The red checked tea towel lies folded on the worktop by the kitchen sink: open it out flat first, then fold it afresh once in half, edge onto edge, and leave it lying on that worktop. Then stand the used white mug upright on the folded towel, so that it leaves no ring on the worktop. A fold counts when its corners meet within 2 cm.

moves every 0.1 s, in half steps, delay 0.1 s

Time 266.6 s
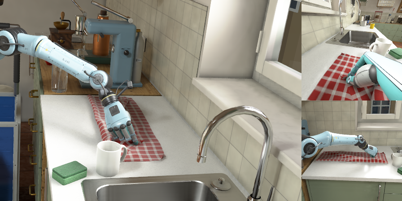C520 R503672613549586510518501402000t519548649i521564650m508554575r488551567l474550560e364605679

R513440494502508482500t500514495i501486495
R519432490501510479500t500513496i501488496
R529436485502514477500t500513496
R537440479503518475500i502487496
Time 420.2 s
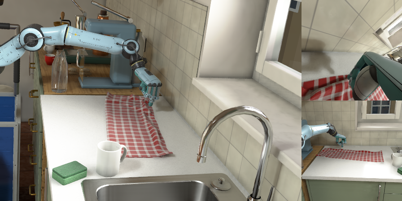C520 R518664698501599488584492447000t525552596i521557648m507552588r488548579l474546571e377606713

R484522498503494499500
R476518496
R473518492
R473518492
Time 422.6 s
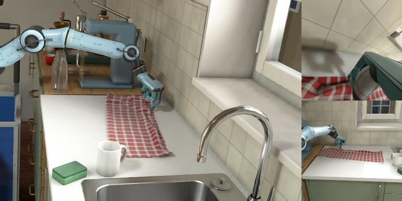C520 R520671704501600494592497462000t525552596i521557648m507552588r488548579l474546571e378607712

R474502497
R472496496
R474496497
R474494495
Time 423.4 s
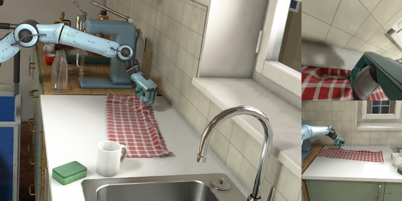C520 R513670703501600494592497462000t525552596i521557648m507552588r488548579l474546571e372602711

R480498497
R488498498
hold
hold
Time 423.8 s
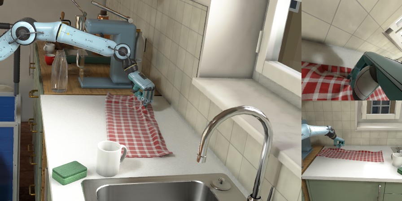C520 R511670703501600494592497462000t525552596i521557648m507552588r488548579l474546571e369600711

hold
R492498497
R488496498
R484494496
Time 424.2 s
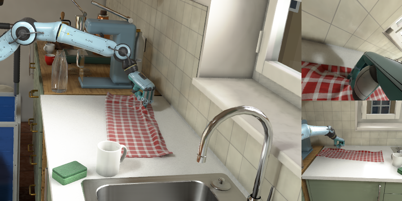C520 R510670702501600494592497462000t525552596i521557648m507552588r488548579l474546571e368599711

R482494496
R481496495498502499500
R481500495498508499500
R480506497496514501500
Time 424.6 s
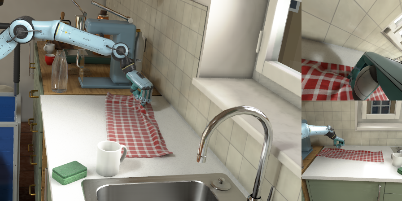C520 R508669702501600493592496461000t525552596i521557648m507552588r488548579l474546571e366598711

R482510498495520502500
R484510498495516502500
R488512498e524510509
R490514498
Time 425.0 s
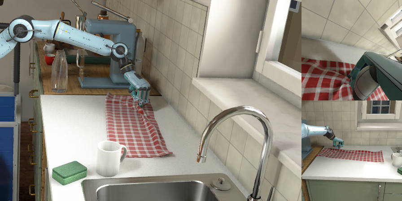C520 R505670701499600491588496453000t525552596i521557648m507552588r488548579l474546571e366598712

R494514498
R496512499
hold
hold
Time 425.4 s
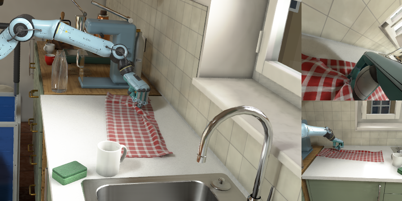C520 R505672701499600491588496453000t525552596i521557648m507552588r488548579l474546571e366597713

Ri500501500
hold
hold
hold
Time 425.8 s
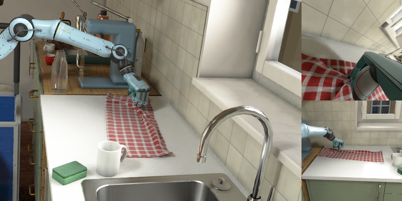C520 R505672701499600491588496453000t525552596i521555647m507552588r488548579l474546571e366597713

hold
hold
R498500499500510506500i499504501
R500500500498520512500
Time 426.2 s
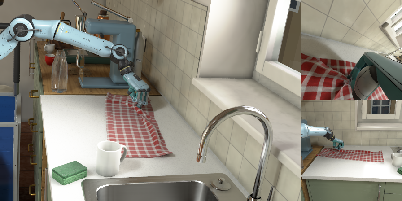C520 R505672701499600491588497452000t525552596i521555647m507552588r488548579l474546571e366597713

R502500501498530518500
R502500501497532520500i500503501
R502502501496534522500i500502501
R502502501497530520500
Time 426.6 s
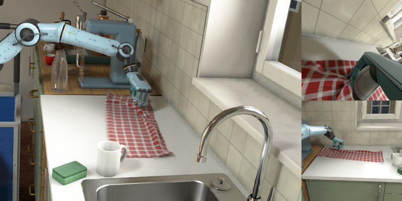C520 R505672701487599491578505438000t525552596i521555648m507552588r488548579l474546571e374603715

R501502503497522514500
hold
hold
R496500499
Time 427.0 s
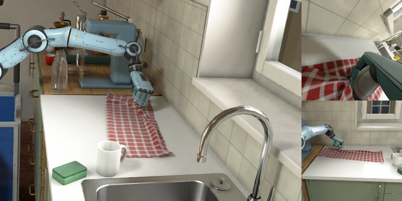C520 R505672701480598491572508431000t525552596i521557648m507552588r488548579l474546571e380608716

hold
hold
hold
R498492499
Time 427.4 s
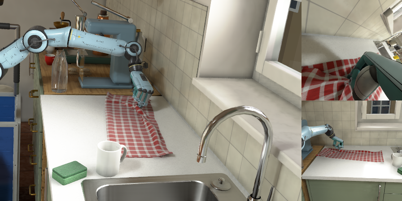C520 R505672701480598491571508431000t525552596i521557648m507552588r488548579l474546571e380608716

R501484498
R504474499
R509466499
R513460500
